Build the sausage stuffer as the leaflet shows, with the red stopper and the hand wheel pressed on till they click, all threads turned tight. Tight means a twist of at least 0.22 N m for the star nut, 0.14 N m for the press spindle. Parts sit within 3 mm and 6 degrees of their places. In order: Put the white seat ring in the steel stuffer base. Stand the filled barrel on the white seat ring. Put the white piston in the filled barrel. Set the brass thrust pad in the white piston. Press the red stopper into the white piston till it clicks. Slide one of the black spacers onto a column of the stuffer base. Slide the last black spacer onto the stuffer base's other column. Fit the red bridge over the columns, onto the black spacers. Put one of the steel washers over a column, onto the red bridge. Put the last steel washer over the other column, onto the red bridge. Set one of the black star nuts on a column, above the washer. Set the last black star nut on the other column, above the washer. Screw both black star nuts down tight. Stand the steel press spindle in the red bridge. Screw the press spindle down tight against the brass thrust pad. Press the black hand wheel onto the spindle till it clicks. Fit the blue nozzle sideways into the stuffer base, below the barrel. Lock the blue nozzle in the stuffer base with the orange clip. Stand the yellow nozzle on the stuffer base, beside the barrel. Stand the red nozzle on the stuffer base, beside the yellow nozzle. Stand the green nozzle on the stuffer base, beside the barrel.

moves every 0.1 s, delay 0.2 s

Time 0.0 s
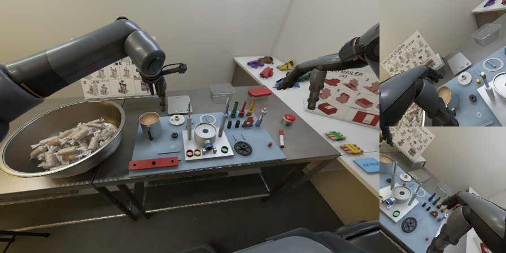C544 R584556346500600501477499597096t517487622i529606624m506607625r482607621e623567262 L472573366500600501523501403096t517513622i529394623m506393625r482393621e406536287 E487544

hold
R500497500 L500497500
R500491500e500491500 L500491500e500491500
R500483500e500483499 L500483500e500483500
R500476499e500477500 L500477499e500477500
R500473499e500475502 L500473499e500476500
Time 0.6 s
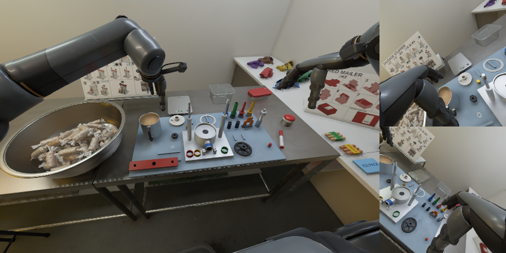C544 R584556346500600501477499597096t517487622i529606624m506607625r482607621e623567262 L472572366500600501523501403096t517513622i529394623m506393625r482393621e406536287 E487544

R500474499e500476501 L500473499e500476500
R499477500e500477500 L500476500e500477500
R500477500e500477500 L500478500e500477500
R500478500e500477500 L500478500e500477500
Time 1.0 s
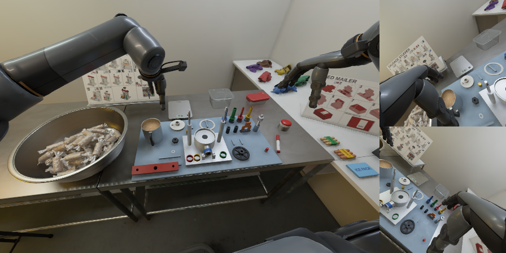C544 R584555345500600501477499597096t517487622i529606624m506607625r482607621e623566263 L472571366500600501523501403096t517513622i529394623m506393625r482393621e407536287 E487544

R500483500e500481498 L500483500e499480500
R500490500e500488498 L499490500e499487500
hold
hold
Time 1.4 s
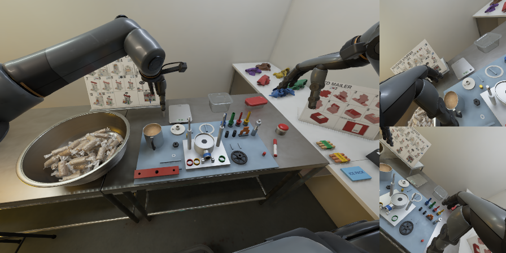C544 R584556346500600501477499597096t517487622i529606623m506607625r482607621e623567263 L472573366500600501523501403096t517513622i529394623m506393625r482393621e406537287 E487544

hold
hold
hold
B498500496
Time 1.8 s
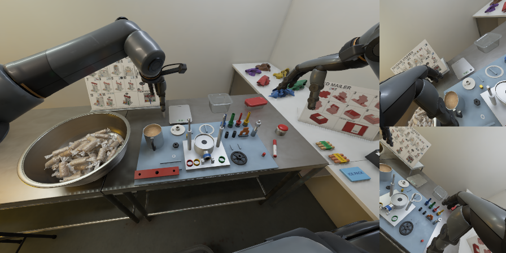C544 R584556346500600501477500597096t517487622i529606624m506607625r482607621e623567262 L472573366500600501523501403096t517513622i529394623m506393625r482393621e406536287 E487544

B493500485
R500500499 L501500499 B485500468
R502500496 L503499497 B478501452
R505499494 L506497495 B472502440
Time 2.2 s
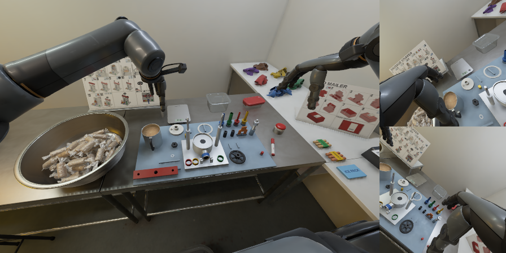C544 R585556345500600500477500597096t517487622i529606623m506607625r482607621e624567261 L472573366501600500523500403096t517513622i529394623m506393625r482393621e407536286 E487544

B468502432
B466502429
B465502428
R497499500 B465503428
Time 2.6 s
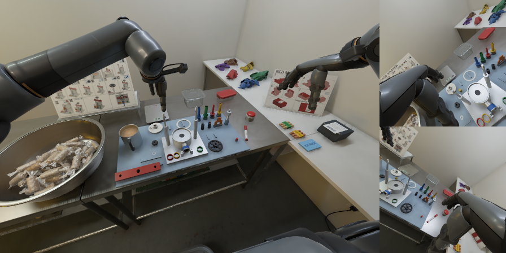C544 R585557345500600501477499597096t517487622i529606623m506607625r482607621e622567262 L472572366500600501523501403096t517513622i529394623m506393625r482393621e406536287 E487544

L498500500 B468502433
R500499499 B472502443
R499500501 B478501455
L497501502 B484501468
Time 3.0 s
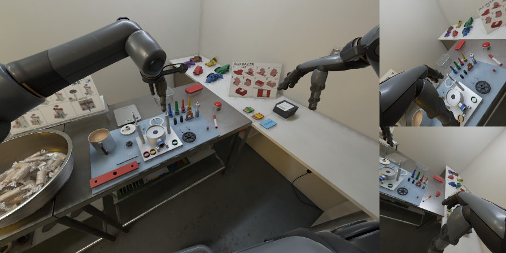C544 R585556345500600501477499597096t517487622i529606623m506607625r482607621e622568263 L472572366500600501523501403096t517513622i529394623m506393625r482393621e406536288 E487544

B491501483
R495500504 L494502502 B500501495
B510501497
B521500491
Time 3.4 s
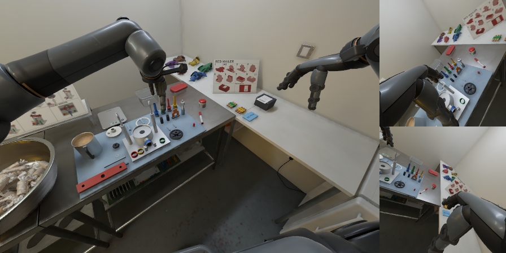C544 R584556346500600501477499597096t517487622i529606623m506607625r482607621e622568263 L472572366500600501523501403096t517513622i529394623m506393625r482393621e406537288 E487544

B532500483
B542499477
L502502505 B549499474
B556499472
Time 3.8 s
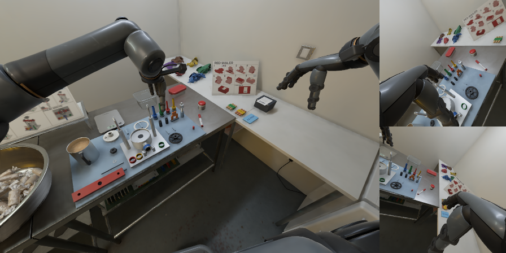C544 R584556346500600501477499597096t517487622i529606623m506607625r482607621e623567263 L472572366500600501523501403096t517513622i529394623m506393625r482393621e406537288 E487544

B561499472
R499500500 B564498470
B566498468
B566498469
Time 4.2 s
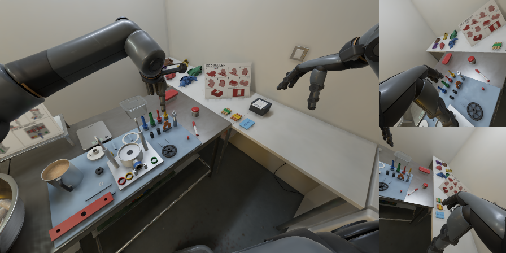C544 R585556345500600501477499597096t517487622i529606623m506607625r482607621e623567263 L472573366500600501523501403096t517513622i529394623m506393625r482393621e407536287 E487544

B563498472
R501500500 B558498473
B551498477
B544499481
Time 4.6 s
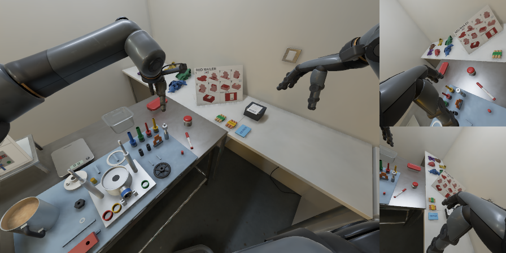C544 R585557345500600500477500597096t517487622i529606623m506607625r482607621e623567261 L472573366500600500523500403096t517513622i529394623m506393625r482393621e407536286 E487544

R500498496 L500498496 B535499486
B524499490
B513499494
B504499502
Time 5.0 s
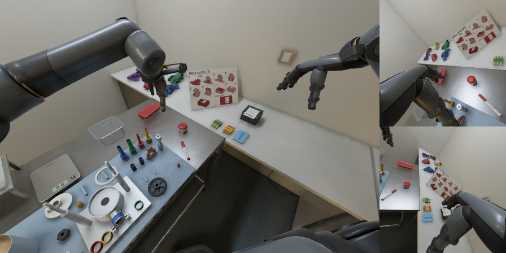C544 R584556345500600500477500597096t517487622i529606623m506607625r482607621e623567261 L472573366500600500523500403096t517513622i529394623m506393625r482393621e407536286 E487544

B500499512
B499499525
R498499500 L498499499 B500499539
R496501504 L496501502 B500499551
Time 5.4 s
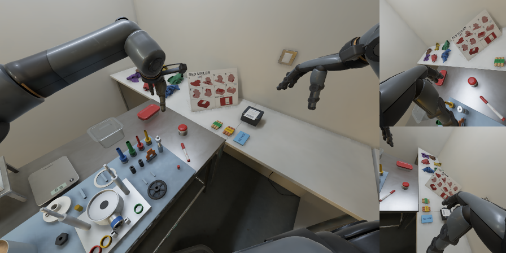C544 R584556346500600501477499597096t517487622i529606623m506607625r482607621e622567263 L472572366500600501523501403096t517513622i529394623m506393625r482393621e406537288 E487544

B501499561
B500499569
R499498498 L499499498 B500499574
B500499576
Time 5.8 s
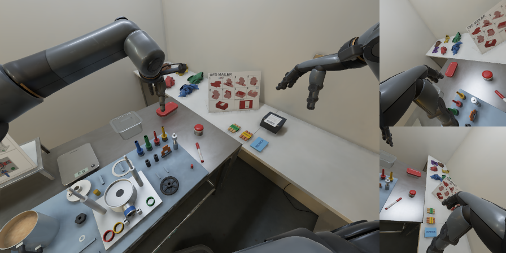C544 R584557346500600500477500597096t517487622i529606623m506607625r482607621e623567262 L472573366500600501523501403096t517513622i529394623m506393625r482393621e406536286 E487544

R499499498 L499499498 B500499577
B500499577
B501499573
R500500500 B501499566
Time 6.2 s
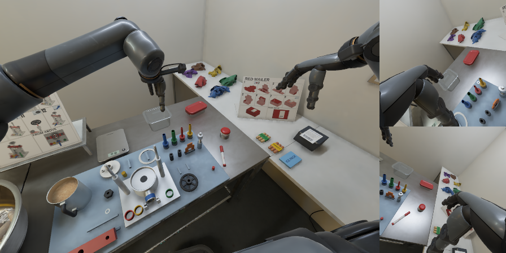C544 R584556346500600501477499597096t517487622i529606623m506607625r482607621e623567263 L471573366500600501523501403096t517513622i529394623m506393625r482393621e406536287 E487544

B500499557
L501499499 B500499547
R502500498 B501499534
L503499499 B501499521
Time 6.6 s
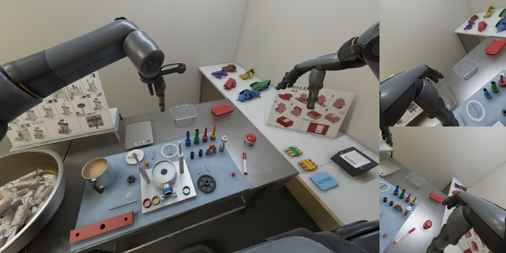C544 R584556346500600500477500597096t517487622i529606623m506607625r482607621e623567263 L471573366500600501523501403096t517513622i529394623m506393625r482393621e406536287 E487544

R503500500 L503500501
L503500501
R502500499 L502500500
hold
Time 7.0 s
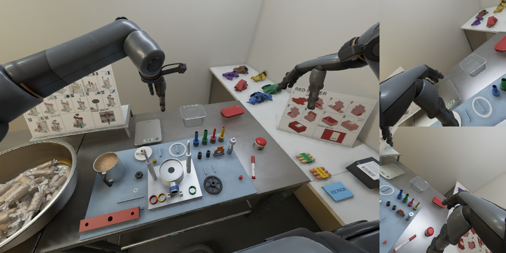C544 R584556346500600500477500597096t517487622i529606623m506607625r482607621e623567262 L472573366500600501523501403096t517513622i529394623m506393625r482393621e406536287 E487544

hold
hold
hold
hold
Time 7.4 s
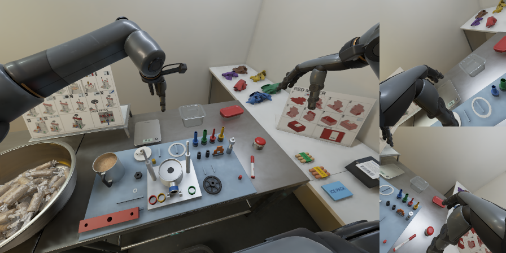C544 R584556346500600501477499597096t517487622i529606623m506607625r482607621e623567263 L472573366500600501523501403096t517513622i529394623m506393625r482393621e406536287 E487544

hold
B500500500 E502502
E514517
E534540
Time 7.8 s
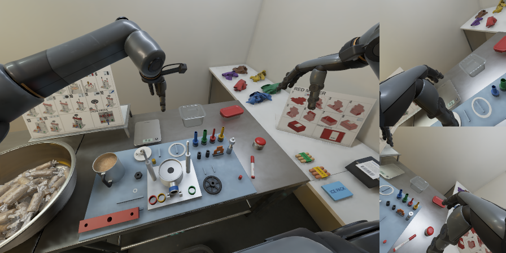C544 R585556345500600501477499597096t517487622i529606623m506607625r482607621e623567262 L472573366500600501522501403096t517513622i529394623m506393625r482393621e406536287 E487544

E549558
E548556
hold
hold
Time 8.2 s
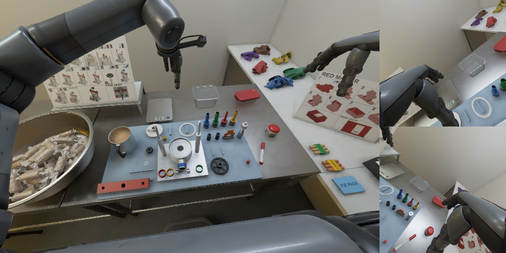C553 R600553335500600501491499600096t517487622i529606623m506607625r482607621e626564247 L491569370500600501509501400096t517513622i529394623m506393625r482393621e415533302 E495553

hold
hold
hold
hold
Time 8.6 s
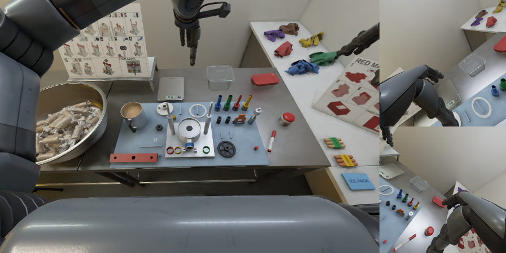C558 R608551328500600501499499600096t517487622i529606623m506607625r482607621e627562239 L502568372500600501501501400096t517513622i529394623m506393625r482393621e421532310 E500558

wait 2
L502501500500500499500
L505502499499500496500
L510504498499500493500
L514506498498500490500e500505501
L518507497497499487500e500506501
L522507496496499484500e499509501
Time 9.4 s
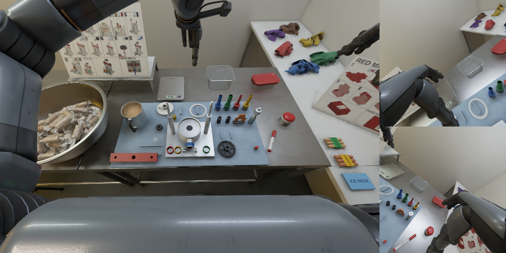C558 R608551328500600501499499600096t517487622i529606623m506607625r482607621e627562239 L506569372508600500501500400096t517513622i529394623m506393625r482393621e421533310 E500558

L527508494495499480500e498513501
L530506493493497477500e499513501
L532503492491496474500e498513500
L534500492490495471500e496516499
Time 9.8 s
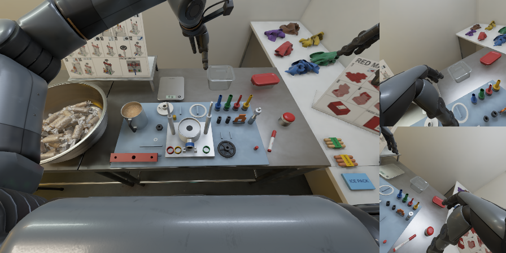C558 R608552328500600501499499600096t517487622i529606623m506607625r482607621e627563238 L515572370529596494501494400096t517513622i529394623m506393625r482393621e421537310 E500558

L535496491487494468500e496519499
L534490490484492465500e496519499
L532484490481490462500e495518498
L528478490477489460500e495521497
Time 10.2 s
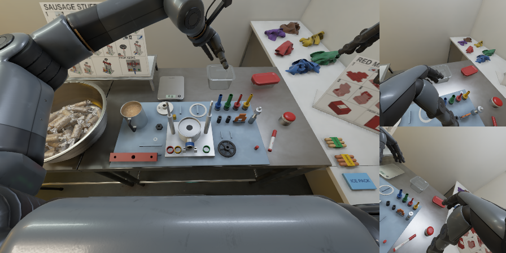C558 R608551328500600501499499600096t517487622i529606623m506607625r482607621e627562238 L533570366570569483502474403096t517513622i529394623m506393625r482393621e420545310 E500558

L522471492472488458500e496521497
L515466496467487456500e494517496
L506466501462485455500e494515496
L497467508457484455500e493515495
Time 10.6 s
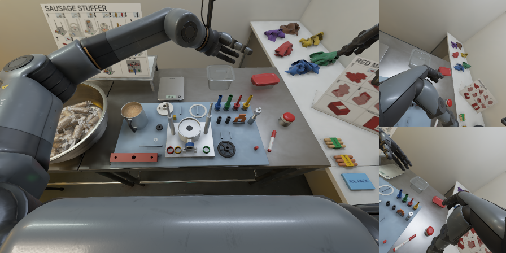C558 R608552328500600501499499600096t517487622i529606623m506607625r482607621e627563238 L545558362598510483492442419096t517513622i529394623m506393625r482393621e418553309 E500558

L488474515454484456500e493513495
L480485521452483459500
L473499527450481461500
L470512530449480464500
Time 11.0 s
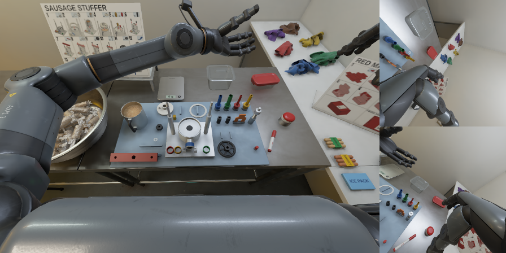C558 R608551328500600501499499600096t517487622i529606623m506607625r482607621e627562239 L542543368583448520458418460096t517513622i529394623m506393625r482393621e415557307 E500558

L468527530450480467500e494506496
L469538528451479471500e496505497
L471547523452479475500e497502498
L476548517455481479500e499496500
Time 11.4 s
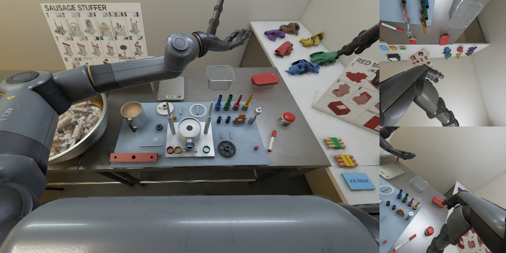C558 R608551328500600501499499600096t517487622i529606623m506607625r482607621e627562239 L528550382539453579423436500096t517513622i529394623m506393625r482393621e412559306 E500558

L483548510458483482500e501492502
L490541505461485485500
L498534500464488487500
L504526497468491488500
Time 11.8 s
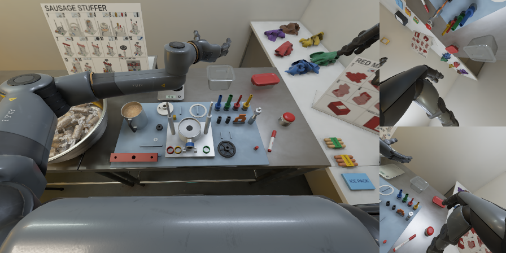C558 R608551328500600501499499600096t517487622i529606623m506607625r482607621e627562239 L517572390507507600406467509096t517513622i529394623m506393625r482393621e413557306 E500558

L507520495470493489500e510481507
L509513495472494489500e512478508
L509509495474493489500e512480507
L507508495475491491500e512483506
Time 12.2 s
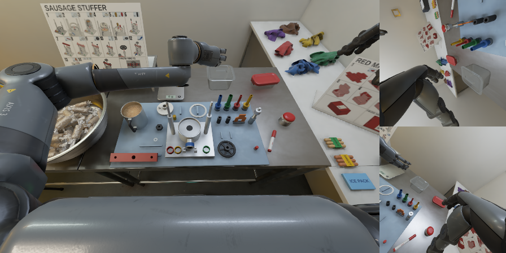C558 R608551328500600501499499600096t517487622i529606623m506607625r482607621e627562239 L519584388500551586401488507096t517513622i529394623m506393625r482393621e417549309 E500558

L503509497474488493500e512484506
L498511497474485495500e512487504
L492514497474483498500
L485517496474481502500
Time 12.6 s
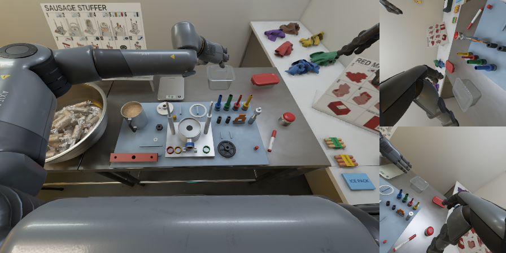C558 R608551328500600501499499600096t517487622i529606623m506607625r482607621e627562239 L521590386498579561400502494096t517513622i529394623m506393625r482393621e422543311 E500558

L481517494474480505500
L479517491476481506500
L480515490479484507500
L481512489482487507500e507503502
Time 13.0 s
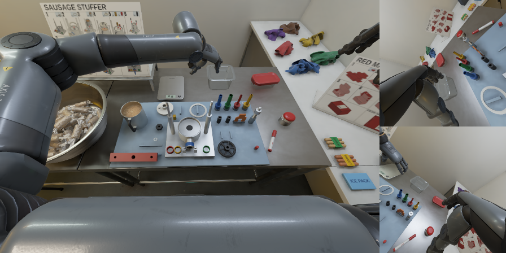C558 R608551328500600501499499600096t517487622i529606623m506607625r482607621e627562239 L514597382482595524406491467096t517513622i529394623m506393625r482393621e427541313 E500558

L484509489484489507500e506504501
L487507489487491506500e505503501
L489505490489493505500e504504501
L492503492491495504500
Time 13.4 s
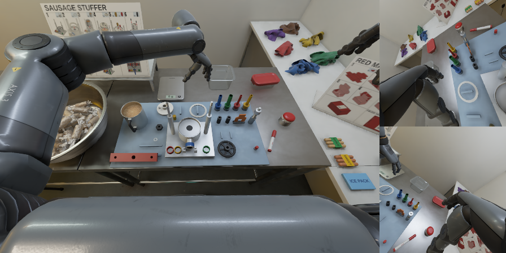C558 R608551328500600501499499600096t517487622i529606623m506607625r482607621e627562239 L507602377472596497414474455096t517513622i529394623m506393625r482393621e429543313 E500558

L494503494494497503500
L496501496496498502500
hold
L499500500
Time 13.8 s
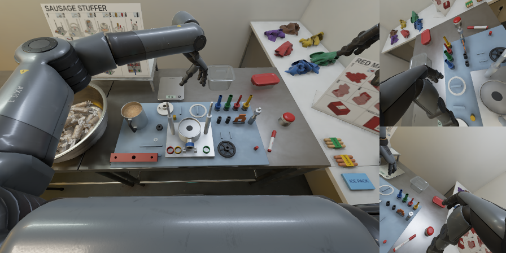C558 R608552328500600501499499600096t517487622i529606623m506607625r482607621e627563238 L503604373467593482420462453096t517513622i529394623m506393625r482393621e431544314 E500558

hold
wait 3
R498501502500499500500
R495503505500498501500
R491505509500496502500e500501506
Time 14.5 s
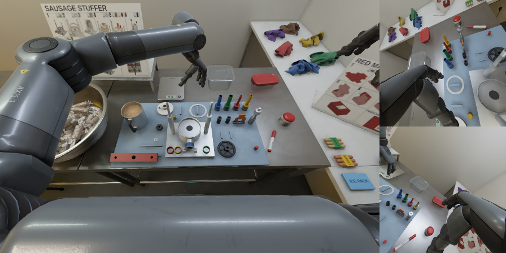C558 R608552328500600501499499600096t517487622i529606623m506607625r482607621e627562239 L502604373467592480421461453096t517513622i529394623m506393625r482393621e431544314 E500558

R487507514500494502500e500502509
R483509518501492502500e499503513
R479512520501490503500e499501513
R475514522501489504500e499500514
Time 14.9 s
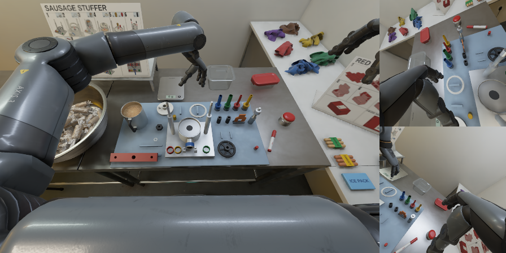C558 R604553332498600500493499600096t517487622i529606623m506607625r482607621e627562241 L502604373467592480421461453096t517513622i529394623m506393625r482393621e431544314 E500558

R472515524501488504500e498501518
R468516525501488504500e497501521
R465518526501487504500
R462519526501486504500
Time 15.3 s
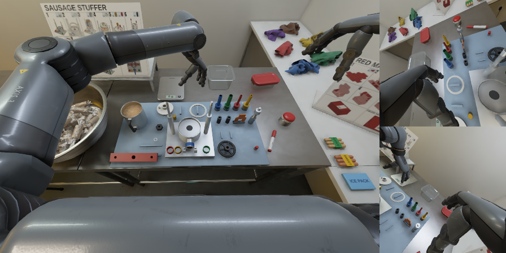C558 R592560343493600500475498597096t517487622i529606623m506607625r482607621e626562250 L502604373467592480421462453096t517513622i529394623m506393625r482393621e431544314 E500558

R461520525502486504500e496497522
R460521524502487504500e496495521
R461522522502488503500e495493522
R462523520502488503500e495494520
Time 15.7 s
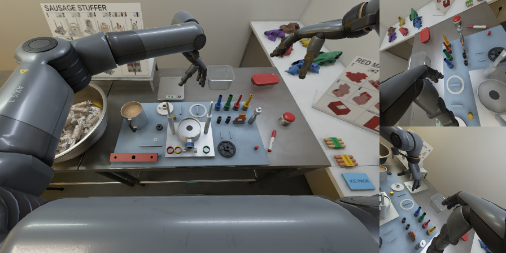C558 R575568354487599499456495590096t517487622i529606623m506607625r482607621e625560259 L502604373467592480421461453096t517513622i529394623m506393625r482393621e431544313 E500558

R464524518502489503500e495491519
R468525517502490502500e495489518
R472524515502491501500e494489518
R475524514502492501500e494489517
